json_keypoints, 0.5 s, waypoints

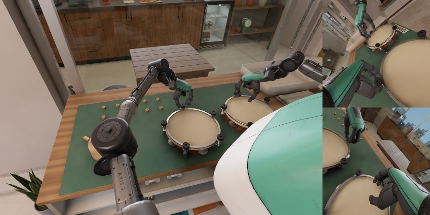R 630 -269 121, -1 0 -100, 90 43 -1, 36, tips 15 21 124, 24 73 126, 7 72 125, -10 40 66, -22 39 60. L 683 -5 84, -1 0 -100, -11 99 0, 16, tips 16 -31 124, 24 -62 125, 6 -63 125, -10 -43 55, -22 -42 51. Base. Camera 112 214 569, 75 -16 -64, -22 -98 -1
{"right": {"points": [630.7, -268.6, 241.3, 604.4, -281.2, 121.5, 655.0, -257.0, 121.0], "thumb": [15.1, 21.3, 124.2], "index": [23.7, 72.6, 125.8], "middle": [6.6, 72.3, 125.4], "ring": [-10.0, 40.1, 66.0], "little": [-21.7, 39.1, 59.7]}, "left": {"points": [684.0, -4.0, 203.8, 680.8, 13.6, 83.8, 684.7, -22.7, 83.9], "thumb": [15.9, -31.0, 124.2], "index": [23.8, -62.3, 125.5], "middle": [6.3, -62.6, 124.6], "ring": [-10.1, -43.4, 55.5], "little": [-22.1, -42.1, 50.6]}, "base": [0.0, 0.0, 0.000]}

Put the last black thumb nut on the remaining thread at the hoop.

{"right": {"points": [630.3, -268.4, 241.6, 604.0, -281.1, 121.8, 654.6, -256.9, 121.3], "thumb": [15.3, 20.8, 124.9], "middle": [6.6, 72.3, 125.3], "ring": [-10.1, 40.3, 65.3], "little": [-21.5, 39.2, 59.8]}, "left": {"points": [683.3, -4.5, 219.7, 674.0, 16.7, 100.0, 690.6, -23.3, 99.5], "thumb": [15.9, -27.2, 124.4], "index": [23.9, -65.5, 125.7], "middle": [6.2, -67.0, 124.9], "ring": [-10.3, -43.6, 55.3], "little": [-21.5, -41.6, 50.9]}, "base": [-0.2, -0.1, 0.000]}
